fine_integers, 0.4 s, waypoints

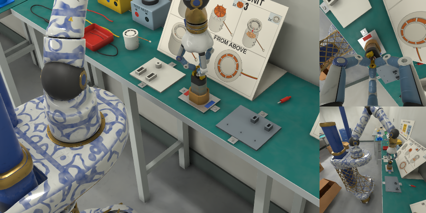R 447 -100 120, 1 0 -100, 50 -86 1, 12, tips 0 -14 132, 13 7 132, -12 7 132. Base. Camera -404 -877 1031, 49 55 -67, 71 -70 -7
44737,-10025,12044,30291,8154,151,1197,0,-1416,13221,1263,667,13213,-1181,655,13211,0,0,0

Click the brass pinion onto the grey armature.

44789,-10005,11148,30292,8157,160,0,0,-1220,13112,884,562,13018,-814,439,12982,17,-13,0
